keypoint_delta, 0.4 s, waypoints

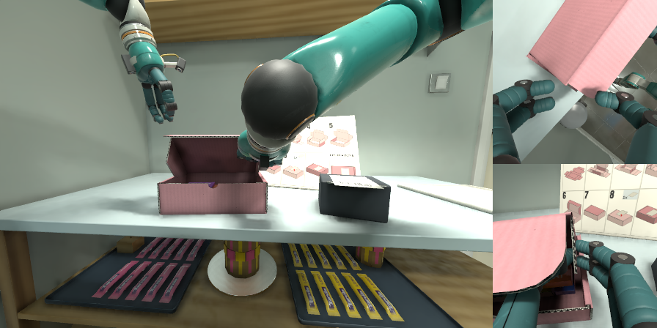R 30 28 390, 0 31 95, 100 5 -1, 0, tips 0 -7 144, 12 7 146, -12 7 146. L -173 -60 375, 28 96 10, 58 -8 -81, 46, tips 0 32 129, 12 -31 131, -12 -31 131. Base. Head -8 6. Camera 948, 0 11 99, 100 0 0

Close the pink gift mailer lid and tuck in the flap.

R500501500500501500500501500t500525484i500477488m500478488 L552503530481493432524507474t500505506i500493506m500493506 B500500500
